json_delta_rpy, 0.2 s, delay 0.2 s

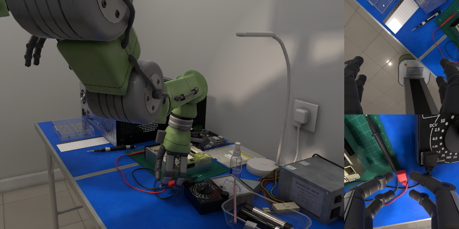R 415 -191 32, -11 17 -98, -86 -52 0, 27, tips 18 -22 147, 18 21 147, -18 21 146, -18 -21 146. L 498 190 312, 0 0 -100, 0 -100 0, 126, tips 18 74 147, 18 -74 147, -18 -74 147, -18 74 147. Camera -286 -393 428, 93 25 -28, 27 -96 2

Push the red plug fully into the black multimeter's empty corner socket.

{"right": {"grip": 0.16, "thumb": {"thumb_x": 0.0, "thumb_y": 4.0, "thumb_z": 0.5}, "index": {"index_x": 0.0, "index_y": -4.4, "index_z": -0.1}, "middle": {"middle_x": 0.0, "middle_y": -3.3, "middle_z": -0.1}, "ring": {"ring_x": 0.0, "ring_y": 3.3, "ring_z": -0.1}}}
